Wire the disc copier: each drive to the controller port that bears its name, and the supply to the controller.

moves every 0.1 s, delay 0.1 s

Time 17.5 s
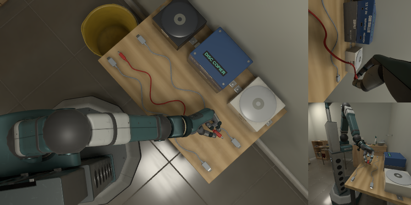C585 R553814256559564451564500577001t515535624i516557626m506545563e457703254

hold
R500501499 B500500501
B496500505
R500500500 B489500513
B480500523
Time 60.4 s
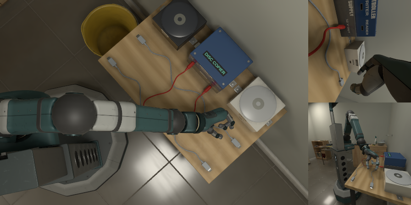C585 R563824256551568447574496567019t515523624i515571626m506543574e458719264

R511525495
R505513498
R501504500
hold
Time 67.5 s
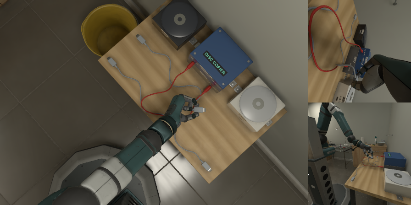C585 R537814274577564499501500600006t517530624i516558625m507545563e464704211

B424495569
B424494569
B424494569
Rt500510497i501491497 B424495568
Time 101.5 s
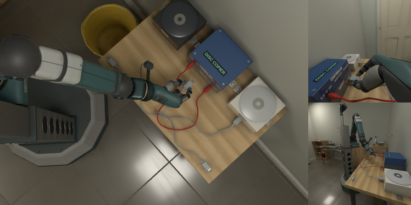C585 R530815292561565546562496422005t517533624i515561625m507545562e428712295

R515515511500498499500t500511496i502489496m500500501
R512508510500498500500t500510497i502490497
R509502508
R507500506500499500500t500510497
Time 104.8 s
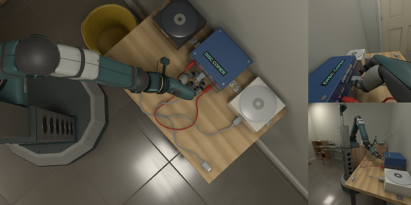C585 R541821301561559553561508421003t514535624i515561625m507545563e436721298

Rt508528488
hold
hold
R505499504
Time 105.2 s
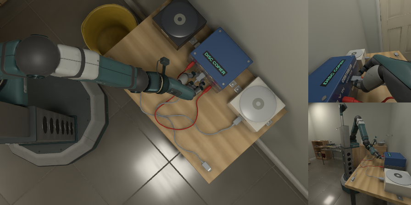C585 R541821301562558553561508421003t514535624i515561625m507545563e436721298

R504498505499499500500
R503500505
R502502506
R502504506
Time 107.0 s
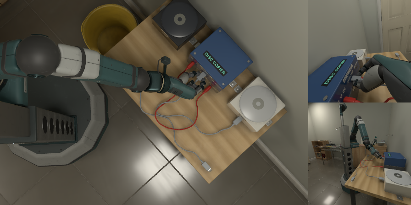C585 R542821301561558553561508421003t515535624i515561625m507545563e437721298

R505501505
R503501503497498500500
R501500502493496500500t504528487i505471486
R500500500492495500500
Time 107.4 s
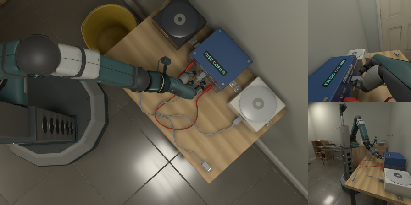C585 R542821301561558553561508421003t515535624i515561625m507545563e437721298

R498500499492496500500
R498499500495497500500
hold
hold
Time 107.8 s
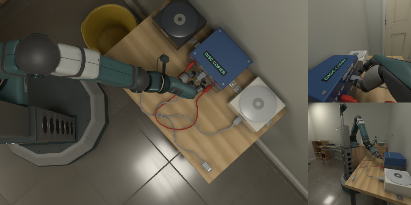C585 R541821301558564550565500424003t516535624i518561625m507545563e436720298

R499499500
hold
hold
hold
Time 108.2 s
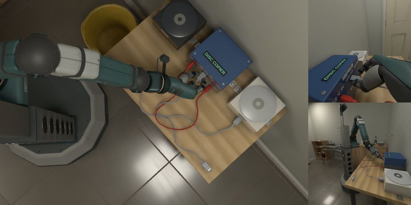C585 R541821301558564550565500424003t516535624i518561625m507545563e436720298

Rt501524490i502474489
Rt500510497i500489497
Rt500499500i499501500
Rt500497500i499503500
R499500501t500496500i500504500
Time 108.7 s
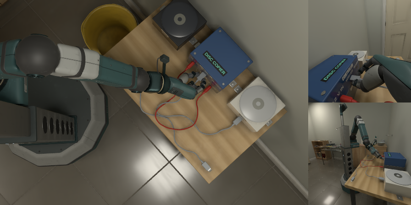C585 R541821301558564550565500424005t516534624i517562626m507545563e436720298

Rt500489500i500510500m500499504
Rt499490500i499509499m500499506
Ri498505499m499500506
Rm499500506
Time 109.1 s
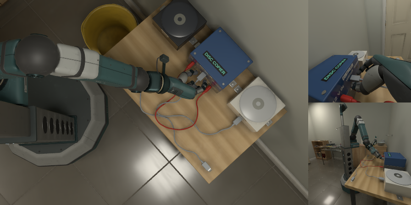C585 R541821301558564550565500424018t516525624i517571626m507544566e436720298

Ri499499500m499499505
Rm500499504
R497497498m500500502
R493492494500501500500
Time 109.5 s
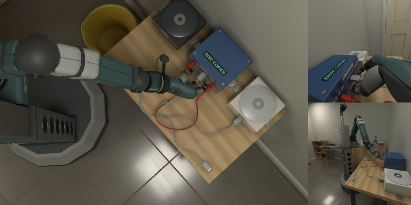C585 R541821301558564550565500424021t515522624i515572625m506543573e436720298

R489487489499501500500m500500501
R487482485497501500500
R490479480490498501500
R495476476482494502500
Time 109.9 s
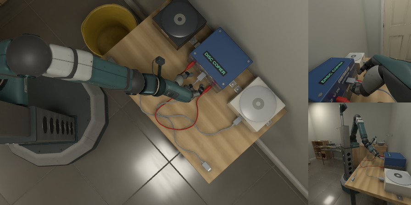C585 R537816297559565548564499423021t515522624i516572625m506543574e431716297

R501477475477490503500
R506481477475489504500
R509483478475488504500
R510484480475488504500
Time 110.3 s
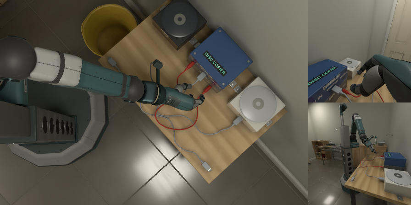C585 R536807286551580533574479435021t515522624i516572625m506543574e426711294

R508486482478489504500
R506489485483491503500
R503493491490495502500
R501497496496498501500
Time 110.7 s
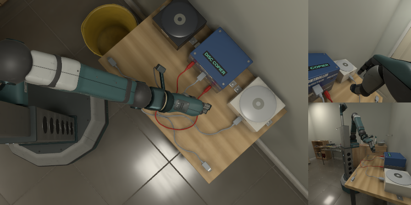C585 R540802278543590513584467457021t515522624i516572625m506543574e424710292

hold
R500500500
R500500500 B500500501
B495500503
B484500508
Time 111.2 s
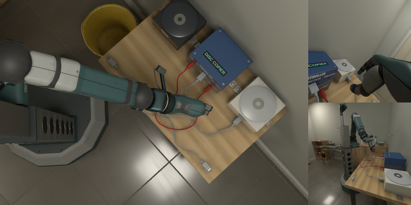C585 R540801277541590511585466459021t515522624i516572625m506543574e424710292

B469500513
B456499518
R500500498 B447499523
R500500501 B441499525
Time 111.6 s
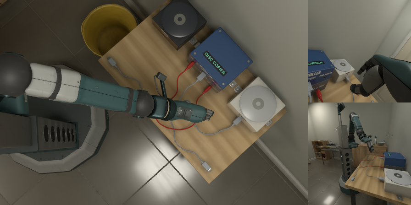C585 R541801271541590512586466463021t515522624i516572625m506543574e425710283

B437499526
B437499528
B441499527
B448499524
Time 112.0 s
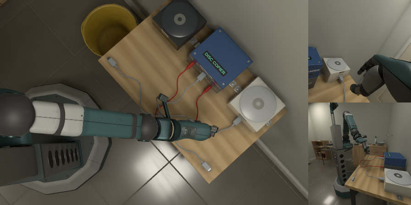C585 R544801259540590516589466469021t515522624i516572625m506543574e427710261

R500500501 B457499519
R500500500 B469499513
B483500506
hold
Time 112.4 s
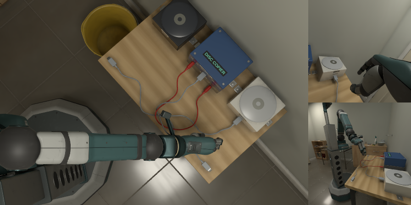C585 R547801250539590518591466475021t515522624i516572625m506543574e430710245

hold
hold
hold
hold
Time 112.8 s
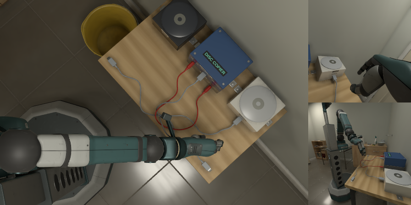C585 R547801249539590518591466475021t515522624i516572625m506543574e430710244

hold
R498503498494496500500
R496507496487492500500t500507499i500493499m500500499
R494511495480488500500t500500501i499500500m500501500
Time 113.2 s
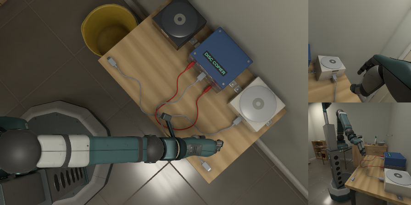C585 R546802249539591516591465478021t515522624i516572625m506543574e430710244

R493513494476486500500t501511498i501489498m500500499
R492514493475485501500t500498501i500502501m500500501
R491514493475485501500
R491515493474485500500t499495501
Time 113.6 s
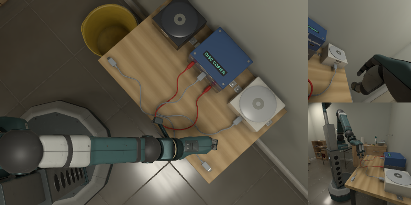C585 R544807245538592493593463508011t516528623i516565624m506543573e431711244

R491515493474484500500
R492516492474485501500
R492518492474485501500
R493520491474485500500
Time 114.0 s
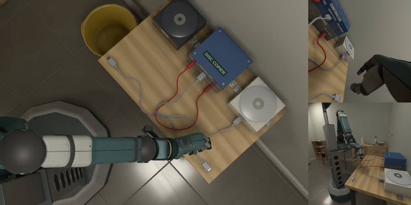C585 R540813241542585468587473541018t515524624i516570626m506543574e432712244

R494523491475485500500
R498529490477487501500
R502533490480489501500
R506531492488494500500
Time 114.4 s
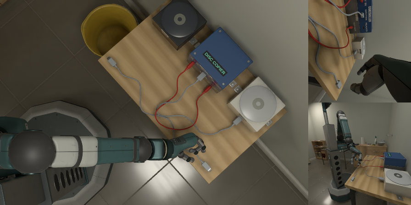C585 R538823237550570449576493565018t515524624i516570626m506543574e437716244

R507525495
R505514498
R502505499500500500500
R500500500
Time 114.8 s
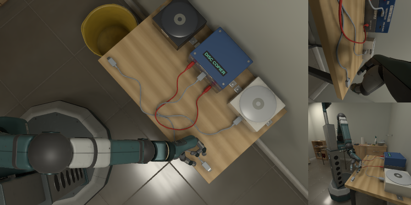C585 R541833234553564445572500569018t515524624i516570626m506543574e444724243

hold
R501500500
R505503496500501500500
R510507491
R512510489500502500500
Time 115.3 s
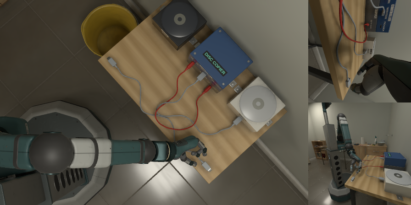C585 R542833233553564444572500569018t515524624i516570626m506543574e445724242

R511512490500502500500
R507512492
R504510495
R502507498
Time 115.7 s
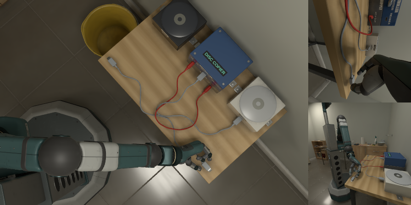C585 R546838229551564443574500567018t515524624i516570626m506543574e448730241

R501505500
R500503500
R500501500
hold
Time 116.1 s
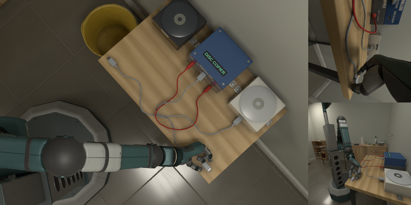C585 R547841229551564443574500567018t515524624i516570626m506543574e450732240

hold
Rt500506500i500494500
hold
Ri500494500
Rt500505500i500494500
Rt500504500i500494500
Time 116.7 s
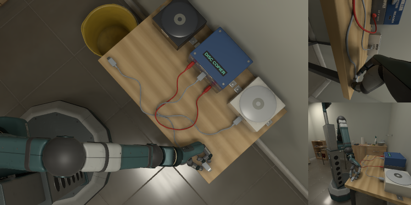C585 R547841229551564443574500567010t515529624i516565626m506543574e450732240

Rt500504500i500493500
Rt500503499i500495498
Rt501512496i502487495m500500498
Rt502521492i504480491m500500497
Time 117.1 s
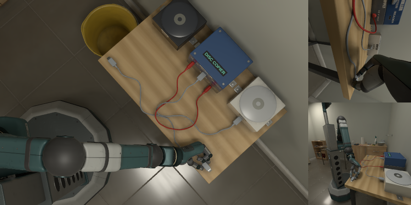C585 R547841229551564443574500567006t515531625i515560626m506543574e450732240

Rt502524491i504478491
R500497500m500500497
R500491500m500500497
R499483501m500500497
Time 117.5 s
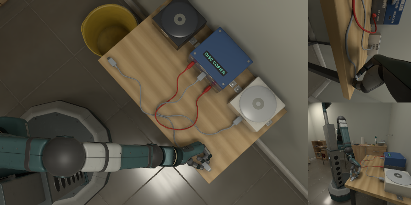C585 R547840229551564443574500567004t515532624i516559625m506544571e449731240

R497477504t503522492m500500497
R494471511500498500500
R490466520500497500500m500500497
R486465528500496500500
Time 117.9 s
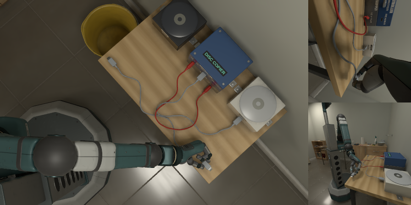C585 R545831231552564444573500568004t515533624i516559625m506544568e445725241

R484466532500495500500m500500497
R486471530500495500500
R489478524500496500500
R493487515500497500500m500501498
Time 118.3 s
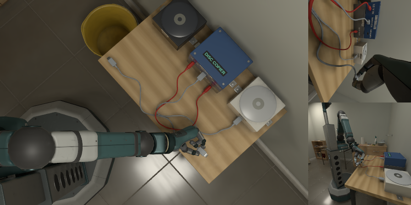C585 R539817243556564448568500573004t515533624i516559625m506544565e435714246

R497495507
hold
R500500500
hold
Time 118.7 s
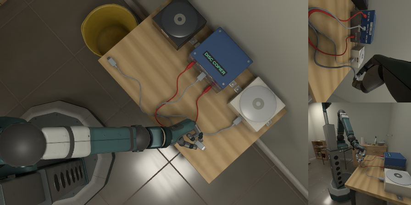C585 R538814247558564449566500575004t515533624i516559625m506545563e432711248

B499500501
B495500504
B490500510
B484500517
B479500523
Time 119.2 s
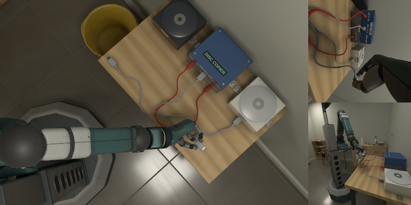C585 R538814247558564450565500576004t515533624i516559625m506545563e432711246

R500500501 B473499529
B468499535
B463499538
B458498542
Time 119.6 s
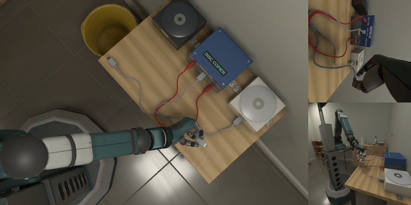C585 R539814249562564455559500581004t515533624i516559625m506545563e433711240

B453498548
R500500500 B449497551
Rt504523492 B446497554
B442497559
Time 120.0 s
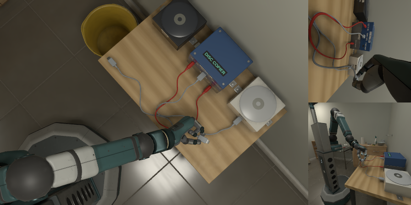C585 R540814252568564464548500588004t515533624i516559625m506545563e437711228

B438496561
R500500500 B435496565
B432496568
B430495569
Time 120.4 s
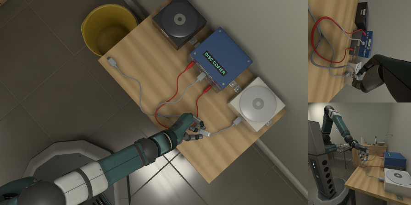C585 R541814256573564477530500595004t516533624i516560625m506545563e444711214

B429495572
B427495573
B425494574
R500500501 B424494576
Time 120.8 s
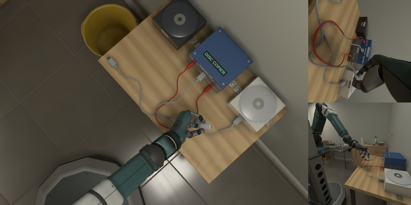C585 R541814261577564493509500600004t516533624i516560625m506545563e456711199

B424494575
B424494575
B424494575
B425494573
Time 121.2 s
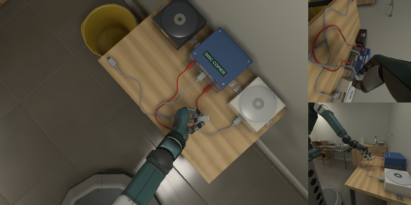C585 R540814267576564511486500599004t516533624i516560625m506545563e471711187

B426494572
B429495570
B430495568
B433495567
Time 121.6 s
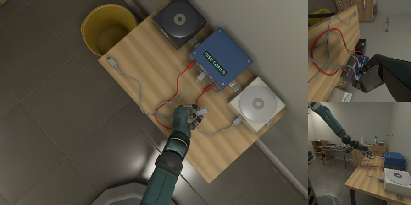C585 R539814271572564527465500594004t516533624i516560625m506545563e489711178

B436495565
B438495561
R500500500 B442496556
B446496551
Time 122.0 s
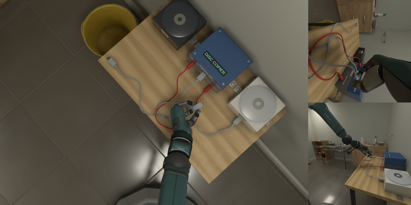C585 R536814275565564541447500585004t516533624i516559625m506545563e506711174

B450497547
B454497542
B458498537
R500500500 B463498531
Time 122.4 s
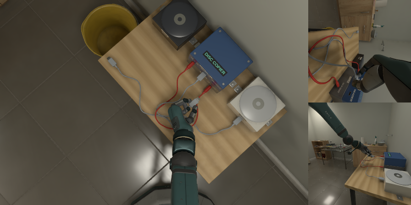C585 R533814278558564551434500575004t516533624i516559625m506545563e519711173

B468499526
B474499521
B479499516
R500500500 B485499512
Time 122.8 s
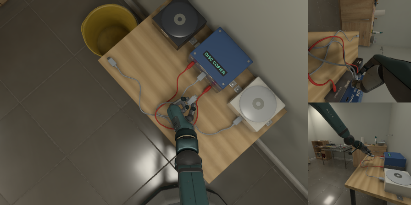C585 R532814279552564556427500568004t516533624i516559625m506545563e528711174

B490500507
B495500503
hold
hold
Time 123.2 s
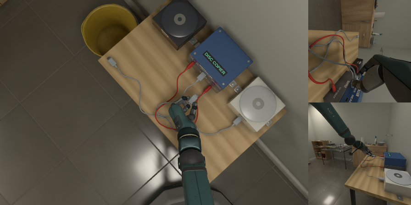C585 R533814280551564557426500567004t516533624i516560625m506545563e532711174

hold
hold
hold
hold
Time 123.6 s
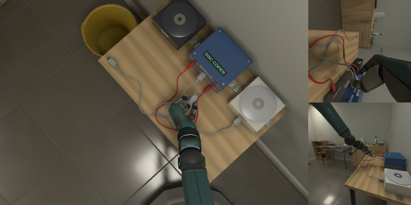C585 R533814280551564557426500567004t516533624i516560625m506545563e532711174

hold
hold
hold
R510501502499503501500
